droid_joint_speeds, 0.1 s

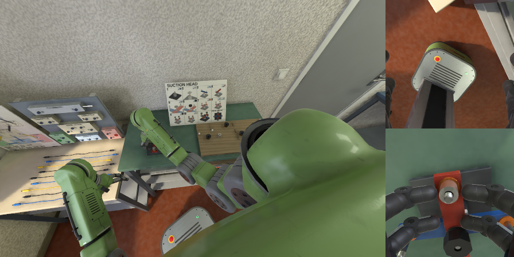R joints -14 13 31 70 116 153 76, 543 -83 75, 0 0 -100, 59 81 0, 22, tips 18 -19 131, 18 19 130, -18 19 130, -18 -19 130. L joints -1 -31 74 68 123 144 -117, 435 191 70, 0 0 -100, 48 -88 0, 126, tips 18 74 147, 18 -74 147, -18 -74 147, -18 74 147. Torso joints 754. Base. Head -35 52. Camera 95 -43 744, 51 -36 -79, -57 -82 0

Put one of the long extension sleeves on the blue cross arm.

[0.00, -0.10, 0.47, -0.22, -0.36, 0.41, -0.36, 0.82, 0.000, 0.000, 0.000, 0.000, 0.000, 0.000, 0.000, 0.000, 0.000, 0.000, 0.000, 0.000, 0.00, 0.00, 0.00, 0.00, 0.00, 0.00, 0.00, 0.00, 0.000, 0.000, 0.000, 0.000, 0.000, 0.000, 0.000, 0.000, 0.000, 0.000, 0.000, 0.000, -0.001, 0.000, 0.000, 0.00, 0.00, 0.00]
